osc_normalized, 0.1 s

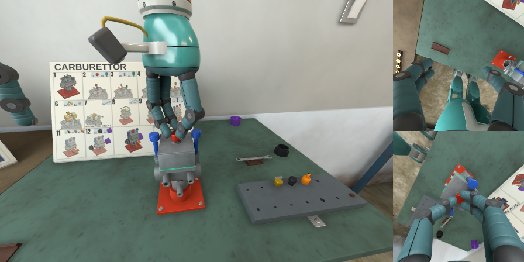R 401 -9 179, 1 0 -100, 77 64 0, 5, tips 0 -11 144, 12 11 146, -12 11 146. L 370 239 221, 0 -1 -100, 35 -94 1, 95, tips 0 56 146, 12 -55 147, -12 -56 147. Base. Head -9 29. Camera 198 -14 284, 87 -13 -48, -15 -99 0

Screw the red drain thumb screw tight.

[0.000, 0.000, 0.000, 0.001, 0.000, -0.318, 1.00, 0.000, -0.024, 0.019, 0.000, 0.019, 0.012, 0.000, 0.018, 0.012, 0.000, 0.000, 0.000, 0.000, 0.000, 0.000, -0.50, 0.000, 0.000, 0.000, 0.000, 0.000, 0.000, 0.000, 0.000, 0.000, 0.000, 0.000, 0.000, 0.000, 0.000]
